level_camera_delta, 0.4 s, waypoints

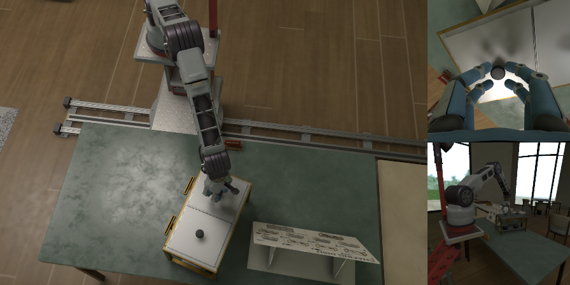R 10 1360 500, 2 100 -2, -62 0 -79, 21, tips 19 -19 147, 18 18 147, -18 18 146, -18 -18 146. Base. Camera 1607, 0 89 46, 100 0 0

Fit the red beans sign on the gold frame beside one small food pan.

R514481563498489497502t500499500i500501500m500501500r500500500 B500500500
